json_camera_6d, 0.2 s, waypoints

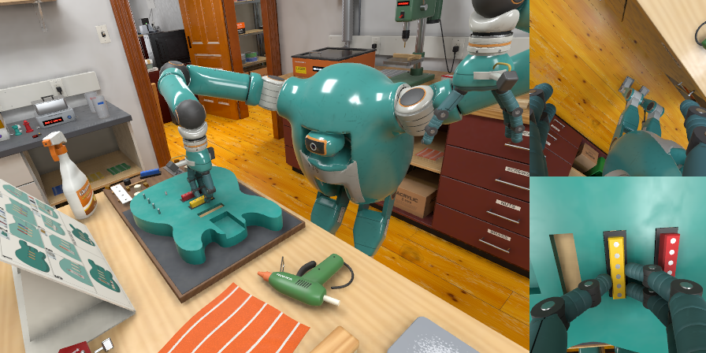R -167 53 899, 5 87 50, -62 -36 70, 12, tips 0 -14 145, 12 15 147, -12 15 146. L 386 -78 608, 11 87 47, -99 3 16, 126, tips 0 75 145, 12 -74 147, -12 -74 147. Base. Camera 1397, -11 -87 -48
{"right": {"position": [-0.167, 0.053, 0.899], "rotation": [-0.781, 0.344, -0.521, -0.623, -0.359, 0.695], "gripper": 0.012, "thumb": [0.000, -0.014, 0.145], "index": [0.012, 0.015, 0.147], "middle": [-0.012, 0.015, 0.146]}, "left": {"position": [0.386, -0.078, 0.608], "rotation": [-0.128, 0.485, -0.865, -0.986, 0.034, 0.165], "gripper": 0.126, "thumb": [0.000, 0.075, 0.145], "index": [0.012, -0.074, 0.147], "middle": [-0.012, -0.074, 0.147]}, "base": [0.000, 0.000, 0.000]}

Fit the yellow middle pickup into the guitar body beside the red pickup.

{"right": {"position": [-0.167, 0.053, 0.899], "rotation": [-0.781, 0.344, -0.521, -0.622, -0.360, 0.695], "gripper": 0.018, "thumb": [0.000, -0.018, 0.145], "index": [0.012, 0.017, 0.147], "middle": [-0.012, 0.019, 0.146]}, "left": {"position": [0.386, -0.078, 0.608], "rotation": [-0.128, 0.485, -0.865, -0.986, 0.034, 0.165], "gripper": 0.126, "thumb": [0.000, 0.075, 0.145], "index": [0.012, -0.074, 0.147], "middle": [-0.012, -0.074, 0.147]}, "base": [0.000, 0.000, 0.000]}
